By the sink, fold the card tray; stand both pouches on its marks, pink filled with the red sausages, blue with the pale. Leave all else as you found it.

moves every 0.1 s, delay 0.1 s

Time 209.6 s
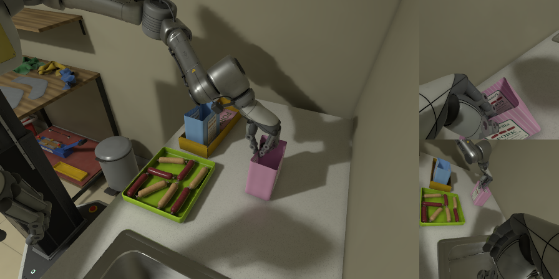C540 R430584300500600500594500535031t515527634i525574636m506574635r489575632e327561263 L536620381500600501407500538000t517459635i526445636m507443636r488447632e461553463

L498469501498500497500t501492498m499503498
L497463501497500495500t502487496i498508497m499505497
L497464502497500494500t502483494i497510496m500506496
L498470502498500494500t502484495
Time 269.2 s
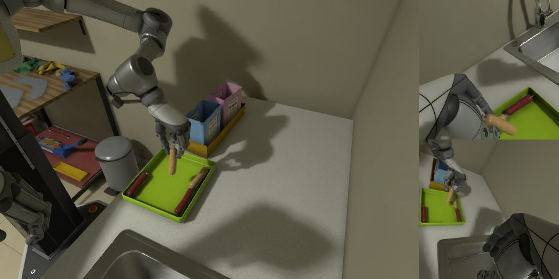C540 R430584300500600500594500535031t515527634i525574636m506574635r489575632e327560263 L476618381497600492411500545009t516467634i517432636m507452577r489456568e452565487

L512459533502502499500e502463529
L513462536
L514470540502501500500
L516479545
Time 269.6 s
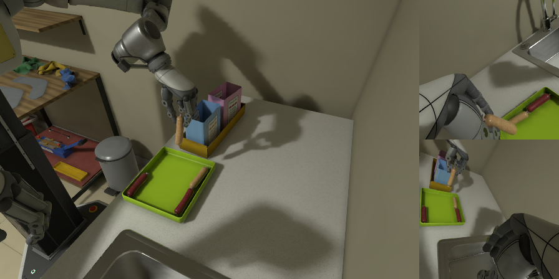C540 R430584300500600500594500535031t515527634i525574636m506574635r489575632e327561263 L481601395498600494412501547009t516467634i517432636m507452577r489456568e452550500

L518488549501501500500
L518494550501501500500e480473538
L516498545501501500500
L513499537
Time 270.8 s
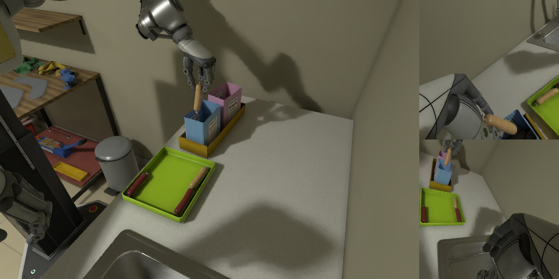C540 R430584301500600500594500535031t515527634i525574636m506574635r489575632e327561263 L493595426498600497413500549009t516467634i517432636m507452577r489456568e440532524

hold
hold
hold
L502514501500501499500
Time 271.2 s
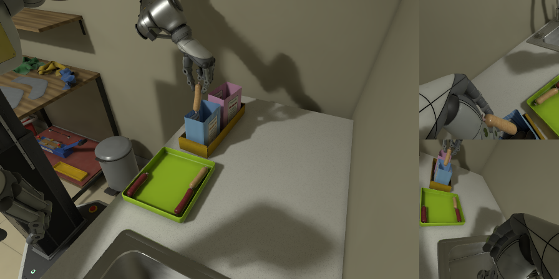C540 R430584301500600500594500535031t515527634i525574636m506574635r489575632e327561263 L492595426498600497413500549009t516467634i517432636m507452577r489456568e440532524

L504530502
L503541501
L501544501
L499541500
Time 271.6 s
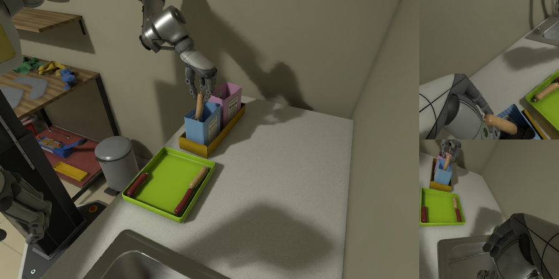C540 R430584301500600500594500535031t515527634i525574636m506574635r489575632e327561263 L494606426498600497413500550009t516467634i517432636m507452577r489456568e440539523

L498533501501500499500e500521494
L498525500
L498519500i500501500
L499512500t500499500
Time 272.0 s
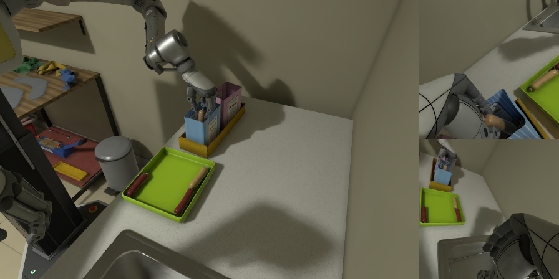C540 R430584301500600500594500535031t515527634i525574636m506574635r489575632e327561263 L494621426499600498413500550009t516467634i517432636m507452577r489456568e439549521

Lt500501500i500500499
Li500499500
L499498501t500501500
Lt500501500i500498500
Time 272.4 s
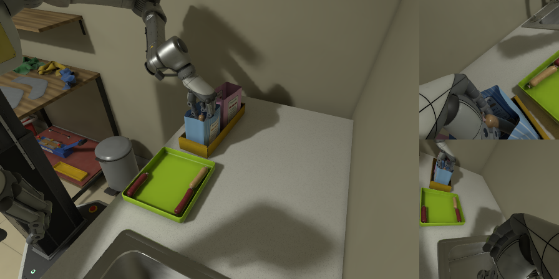C540 R430584301500600500594500535031t515527634i525574636m506574635r489575632e327561263 L494624426499600498413500550010t515468634i517432635m507452577r489456568e439551520

Lt500503500i500496500m500500501r500500501
Lm500500502r500500502
Lr500500503
Lm500500502
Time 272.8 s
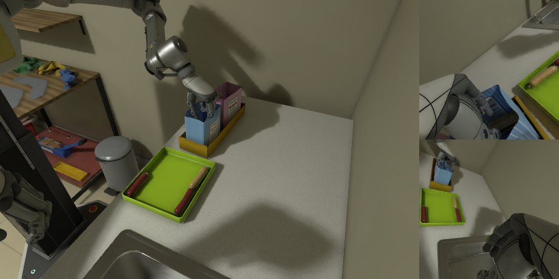C540 R430584301500600500594500535031t515527634i525574636m506574635r489575632e327561263 L494624427499600498413500550014t515471634i517428636m507452578r489456569e439551520

hold
hold
L499484500t500501500
L498468499t500502500i500499500
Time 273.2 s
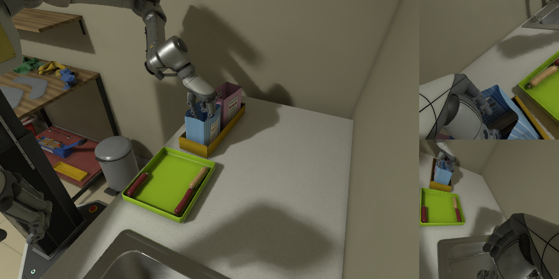C540 R430584301500600500594500535031t515527634i525574636m506574635r489575632e327561263 L494624427499600498413500550015t515471634i517427636m507453580r489456571e439551520

L496459492499500500500
L494460483
L492474468499499501500e517498478
L489491455499498501500e521514466
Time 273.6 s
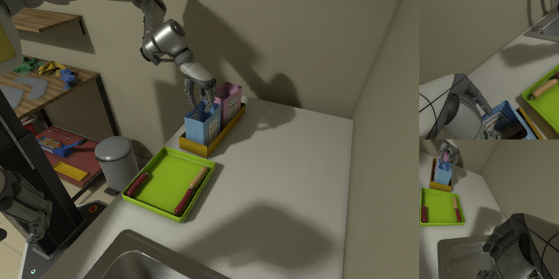C540 R430584301500600499594500535031t515527634i525574636m506574635r489575632e327561263 L493610423499600497413501550017t515473634i517426636m507452580r489456571e441544520

L488503449499498501500e521523460
L488507450498499501500
L487511452498498501500
L487515453498498501500
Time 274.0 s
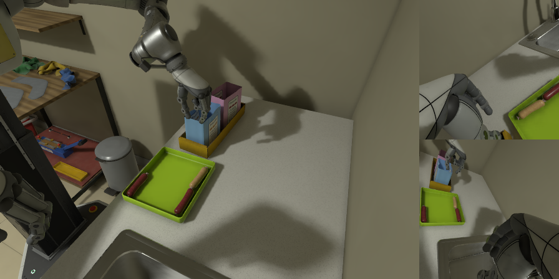C540 R430584301500600500594500535031t515527634i525574636m506574635r489575632e327561263 L489608406498600495412500548017t515473634i517426636m507452580r489456571e449551506

L488518454497498501500
L488522456497497501500e504528457
L489525457497497501500e501527458
L490524459497497501500e498526460
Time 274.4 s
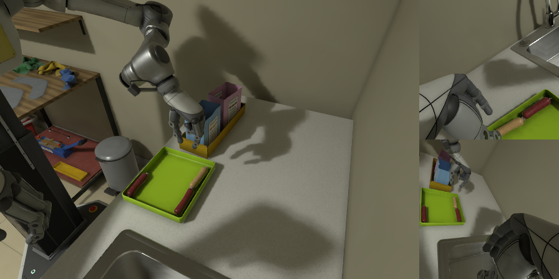C540 R430584301500600499594500535031t515527634i525574636m506574635r489575632e327561263 L484617383495600492410500544017t515473634i517426636m507452580r489456571e452563488

L491521466497497501500e497522466
L492516475
L495508486498499500500
hold
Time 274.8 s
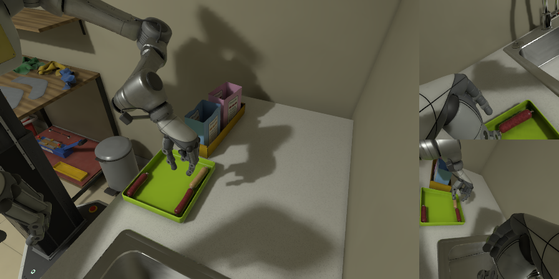C540 R430585300500600500594500535031t515527634i525574636m506574635r489575632e327561263 L481626368494599488409499541017t515473634i517426636m507452580r489456571e452572474

hold
hold
hold
hold
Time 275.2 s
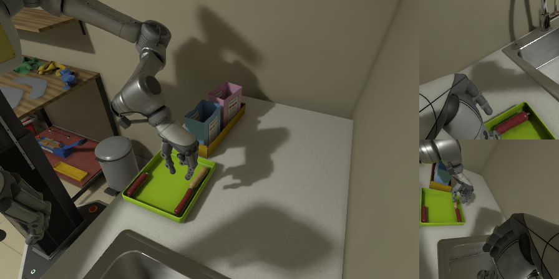C540 R430584300500600500594500535031t515527634i525574636m506574635r489575632e327561263 L481627366494599487409500541017t515473634i517426636m507452580r489456571e451573473

L500500502
L501500502
hold
hold
hold
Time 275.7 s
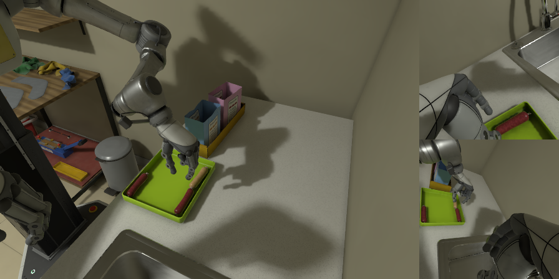C540 R430584300500600500594500535031t515527634i525574636m506574635r489575632e327561263 L481627367494599487409500541017t515473634i517426636m507452580r489456571e451573473

L500510500
L502522500
L502530499500501499500
L502530500
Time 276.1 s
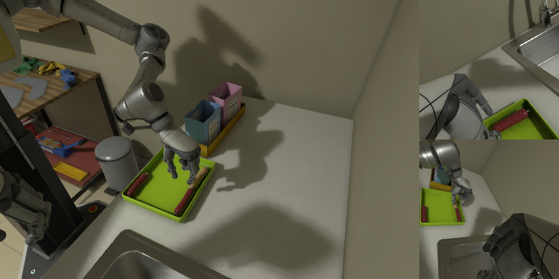C540 R430584300500600500594500535031t515527634i525574636m506574635r489575632e327561263 L482633366494599487409500541017t515473634i517426636m507452580r489456571e450576472

L501525501e494510494
L500518501
L498511502
L497508502
